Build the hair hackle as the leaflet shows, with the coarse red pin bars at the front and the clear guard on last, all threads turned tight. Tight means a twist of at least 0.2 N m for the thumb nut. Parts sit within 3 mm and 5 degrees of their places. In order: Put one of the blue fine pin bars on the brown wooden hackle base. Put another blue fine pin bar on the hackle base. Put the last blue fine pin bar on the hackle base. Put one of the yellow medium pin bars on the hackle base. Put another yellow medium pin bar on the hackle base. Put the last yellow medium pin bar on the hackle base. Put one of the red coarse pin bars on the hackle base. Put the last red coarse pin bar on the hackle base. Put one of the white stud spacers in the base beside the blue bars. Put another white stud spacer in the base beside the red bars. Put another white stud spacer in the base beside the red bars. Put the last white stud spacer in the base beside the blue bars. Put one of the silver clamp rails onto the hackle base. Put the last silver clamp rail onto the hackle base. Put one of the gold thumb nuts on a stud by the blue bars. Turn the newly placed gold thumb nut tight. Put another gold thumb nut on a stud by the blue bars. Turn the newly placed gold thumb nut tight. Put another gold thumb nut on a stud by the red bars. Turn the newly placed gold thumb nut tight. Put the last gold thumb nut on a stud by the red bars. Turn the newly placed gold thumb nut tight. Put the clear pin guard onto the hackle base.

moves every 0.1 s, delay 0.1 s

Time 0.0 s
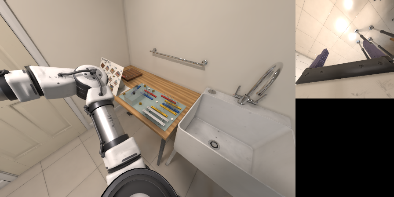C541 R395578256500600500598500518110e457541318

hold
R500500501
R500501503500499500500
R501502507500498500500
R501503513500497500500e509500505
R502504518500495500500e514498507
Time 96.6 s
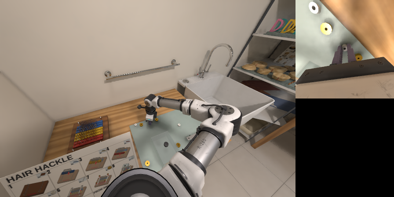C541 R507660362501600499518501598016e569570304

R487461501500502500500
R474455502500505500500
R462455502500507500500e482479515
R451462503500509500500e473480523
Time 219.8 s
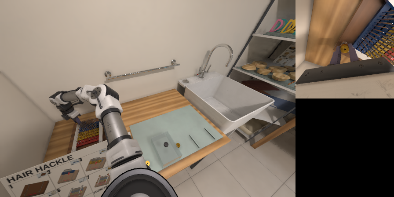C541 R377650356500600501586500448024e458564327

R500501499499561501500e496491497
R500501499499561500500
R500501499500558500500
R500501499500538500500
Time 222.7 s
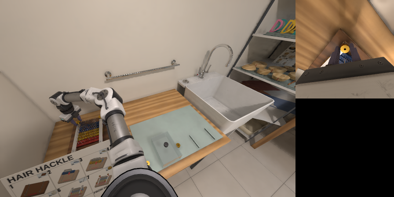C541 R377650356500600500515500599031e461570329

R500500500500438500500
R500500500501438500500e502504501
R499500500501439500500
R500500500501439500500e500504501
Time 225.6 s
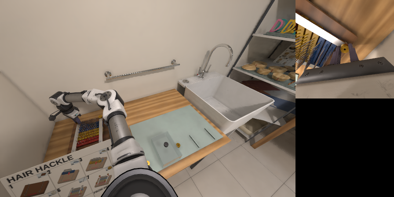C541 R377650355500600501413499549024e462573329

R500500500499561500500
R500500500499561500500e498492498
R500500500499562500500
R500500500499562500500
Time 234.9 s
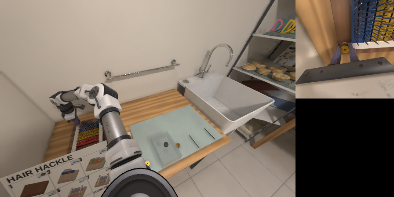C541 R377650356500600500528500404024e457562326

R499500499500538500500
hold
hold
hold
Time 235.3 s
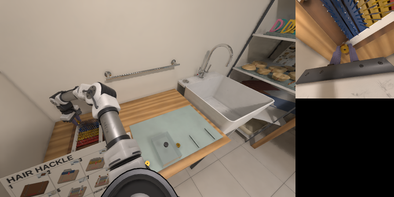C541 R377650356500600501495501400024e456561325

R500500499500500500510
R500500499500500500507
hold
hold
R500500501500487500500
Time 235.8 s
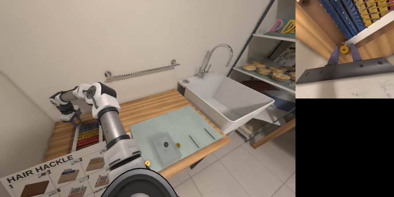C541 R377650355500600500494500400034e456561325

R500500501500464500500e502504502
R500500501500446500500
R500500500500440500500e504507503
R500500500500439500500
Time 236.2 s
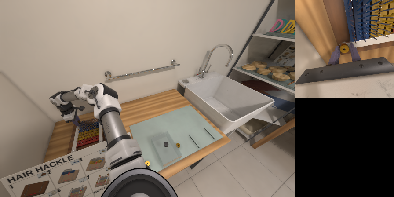C541 R377651355500600500554500416031e458564326

R500500500500439500500e503506502
R500500501500439500500
R500500500500439501500e503506503
R500500500500439501500
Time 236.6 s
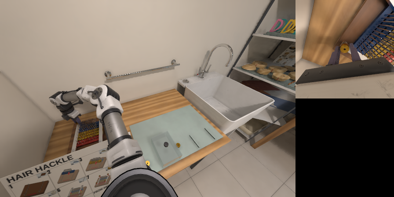C541 R377650355500600500597500474031e458565327

R500500500501439500500e503505502
R500500500501439500500
R500500500501439500500e501506502
R500500500500439500500e502505501
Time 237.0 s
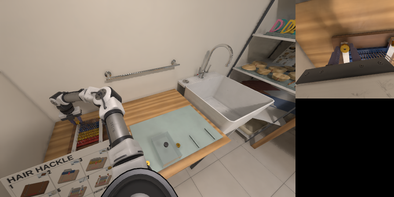C541 R377651355500600500577500563031e460569328

R500500500500439500500
R500500500500439500500e501505501
R500501500501439500500
R500500500501439500500e500504501
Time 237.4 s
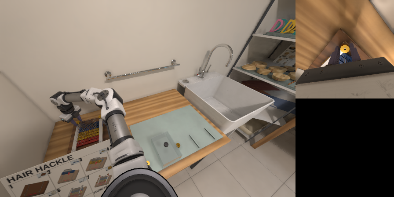C541 R377651355500600500515500599031e461571329

R500500500500439500500
R500500500500439500500e501502500
R500500500500439500500
R500500500501439500500
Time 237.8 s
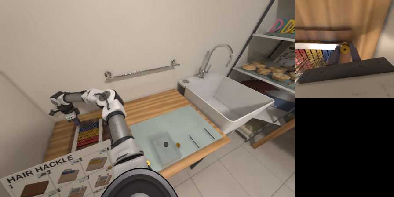C541 R377650355500600500436500577031e461573329

R500500500501439500500e501504501
R500500500501439501500
R500499500500439501500e501501501
R500501500500439500500
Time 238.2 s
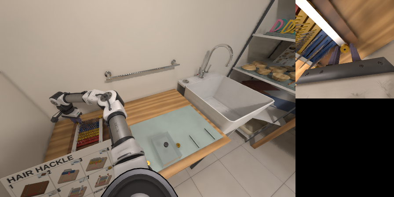C541 R377650355500600500400500503031e462574329

R500500501501439500500e501502500
R500500500500451500500
R501500500500474500500
R500500500500492500500
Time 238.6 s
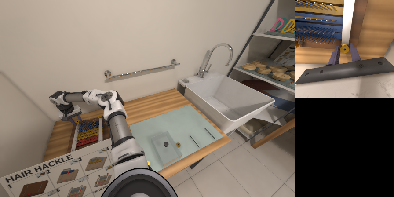C541 R377649355500600500424500435031e462574330

hold
hold
R500500500500500500469
hold
hold
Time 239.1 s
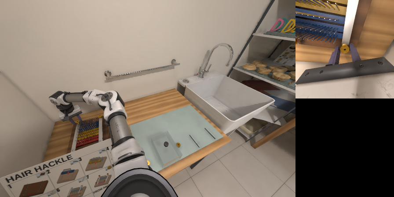C541 R377649355500600500426500433031e462575330

hold
R500500500500504500500
R500500500500525500500
R500500500500548500500e498498500
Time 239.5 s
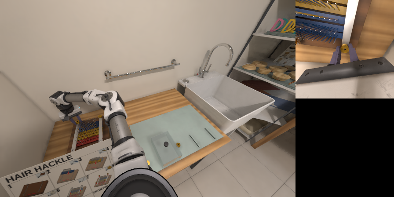C541 R377649355500600500425500434024e462575330

R500500500499561500500
R500500500499563500500e499494499
R500500500499563500500
R500500500499563500500e498494499
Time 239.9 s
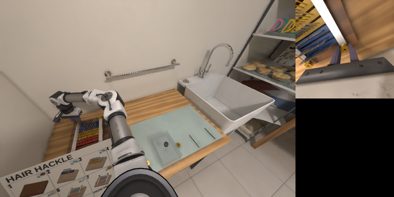C541 R377649355500600500400500502024e462574329

R500500500499564500500
R500500500499564500500e498495499
R500500500499564500500
R500500500499564500500e497495499
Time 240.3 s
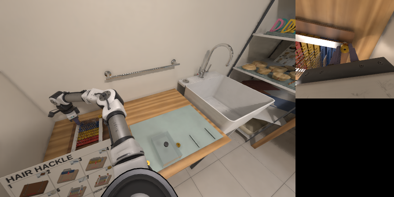C541 R377650356500600500437500578024e461572329

R500500500499564500500
R500500500499563500500e498493498
R500500500499563500500
R500501499499564500500e498494498
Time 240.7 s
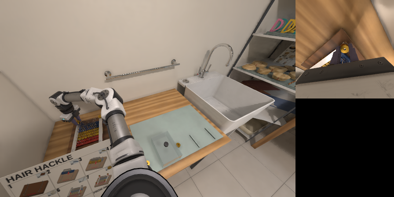C541 R377650356500600501520499598024e461570329

R500501499499564500500
R500501499499564500500e496494498
R500501499499563500500
R500501499499561501500e498492498
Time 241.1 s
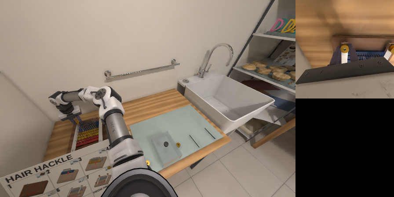C541 R377649356500600501588499547024e460567328

R500501499499552501500
R500501499499541501500
R500501499499535501500e499495499
R500501499499533501500
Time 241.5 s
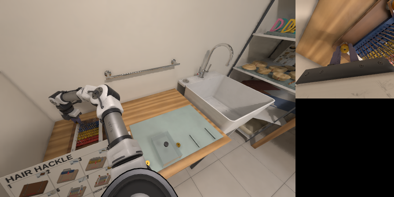C541 R377649356500600501596500471024e458565327

R500501499499533500500
R500501499499531500500
R500501499500521500500
R500501499500510500500
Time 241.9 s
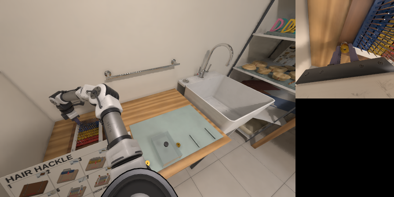C541 R377649356500600500578500437024e458564326

hold
hold
R500500500499501500510
R500501500500501500507
hold
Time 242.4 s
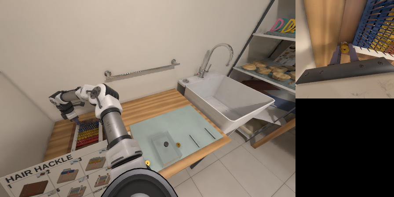C541 R377649356500600500573500432024e458564326

hold
R500498500
R500492500
R500484500e501488498
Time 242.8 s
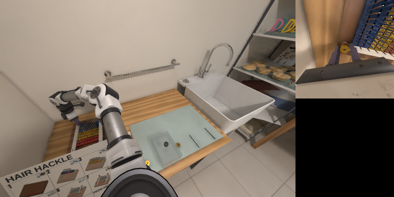C541 R377649355500600501573500431031e458564326

R500473500
R501466500500499500500
R508471500499495500500
R517482499499489500509
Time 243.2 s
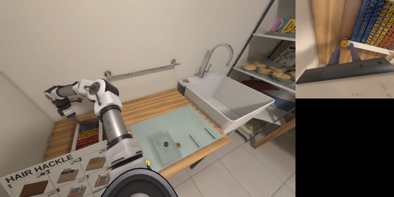C541 R377638355500600501573501432031e459558326

R529492498500480500500e530484508
R538495498500473500500
R545498498500470500500e547495514
R546499498500468500500
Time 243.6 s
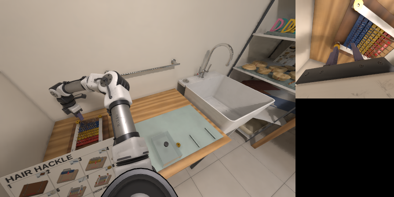C541 R389635355500600500590500456040e470552329

R547500497500467500500
R546499496500467499500
R546500495500468499500e548504505
R546500495500468499500e550506503
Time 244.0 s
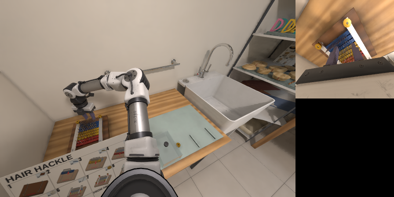C541 R408634353500600501600500500040e490551333

R546501495500468500500e548504500
R546500495500468500500e545499496
R546500494500467499500e544498493
R546500494500467499500e543498491
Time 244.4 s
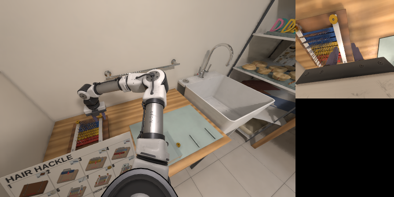C541 R427635351499600501590500543040e510552333

R546500493500467499500e543499489
R546501493499468499500e543500487
R545501493500468500500e542502485
R545501493500468500500e542501482
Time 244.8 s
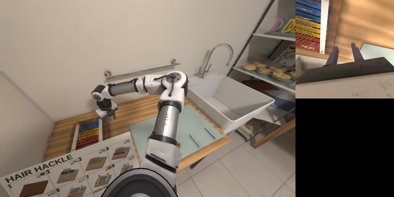C541 R445635348500600500562500579040e527551329

R546500491500467499500e542501480
R546500491500467499500e539501478
R545500491500467499500e541502475
R545501491500468500500e539502472
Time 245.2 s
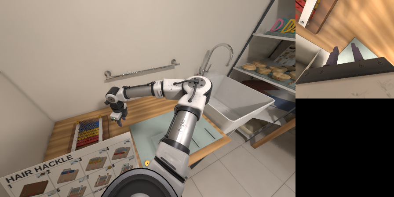C541 R465635345500600501515499599040e549552318

R544500490500468500500
R544500490500470499500
R547500489500478499500e535501464
R551501487500488499500e536498457
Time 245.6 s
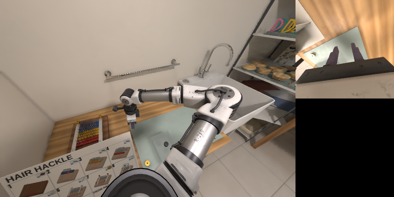C541 R481635341500600501478499598040e560553309

R558500484e537497448
R563500483499499500500e537498440
R566500482e533498435
R567501480e528499432
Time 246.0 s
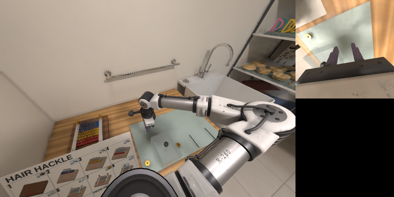C541 R505635335499600500472499596040e575552289

R566502478500500499500e522500431
R565503478e516502433
R564507478e510504437
R561511479e506506443
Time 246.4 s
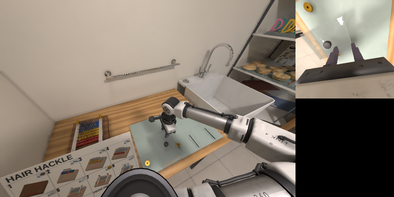C541 R531636326499600500472499596040e585553261

R551517481e503509455
R539522486e502511470
R522529492e503515488
R509533497e504516500
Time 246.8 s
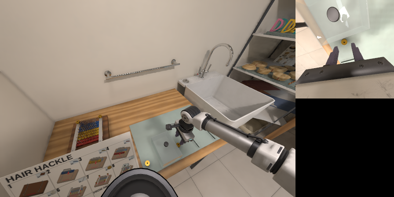C541 R550643319499600500472500596040e587556242

R501529500
R500520500
R499509500
hold
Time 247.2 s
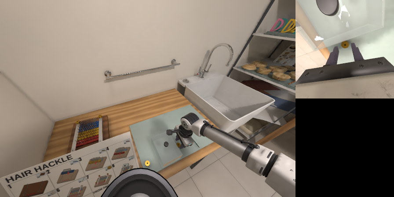C541 R551653319500600500472500596040e588562243

hold
R500500500
hold
R500501500500499500500
R500502501500496500500
R500504501500492500500
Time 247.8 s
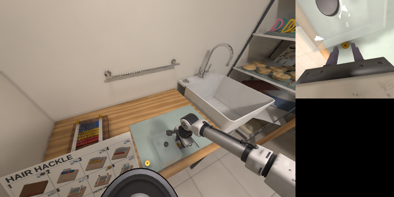C541 R551654319500600500471500596040e588563243

R500507501500488500500
R500509501500488500500
R500511501500491500500
R500511501
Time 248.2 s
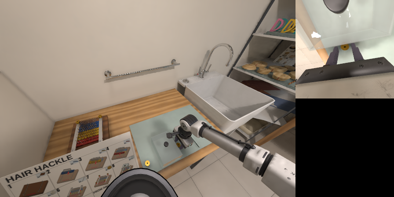C541 R551657319500600500457500590040e588564244

R500510501
R500506500500500500460
R500503500
hold
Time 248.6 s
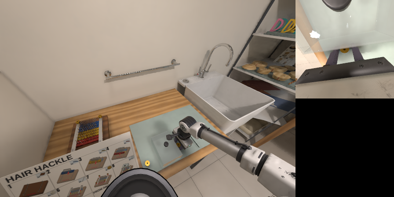C541 R551660319500600500455500589040e589567245

hold
hold
hold
R500497500
R500490500
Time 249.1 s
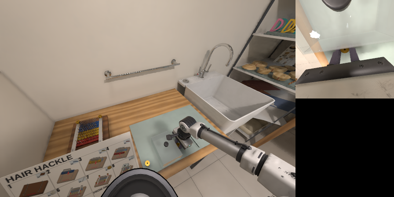C541 R551660319500600500455500589026e589567245

R499477500
R498463501500499500500e496476494
R490454506500495500500e495472501
R477451513500489500500e494473515
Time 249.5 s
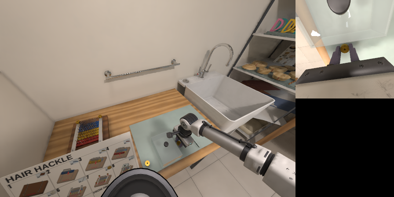C541 R550652320500600500455500589026e588562243

R463456520500484500500e494478531
R453463524499479500500e494484544
R445473525500476500500e492491553
R440482523500474500500e490495557
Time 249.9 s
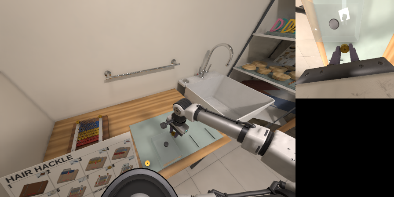C541 R538634326500600500438500578026e586553254

R436490519500472500500e486498560
R434495514500470501500e481501561
R434499509500470501500e478503559
R433500505500470501500e473504559
